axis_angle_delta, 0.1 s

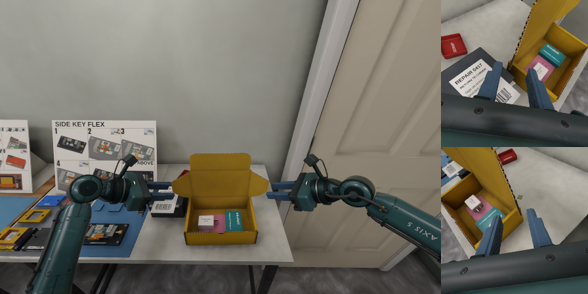R 495 -166 153, 49 69 -54, 82 -58 0, 36. L 495 165 150, 46 -71 -54, -84 -54 0, 36. Base. Camera 117 0 569, 83 0 -56, 0 -100 0

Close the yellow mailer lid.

right position: 0.8 -1.5 0.0; rotation: 0.00 0.00 1.00 9.0
left position: 0.9 1.6 0.0; rotation: 0.00 0.00 -1.00 8.8
base: 0.0 0.0 0.0
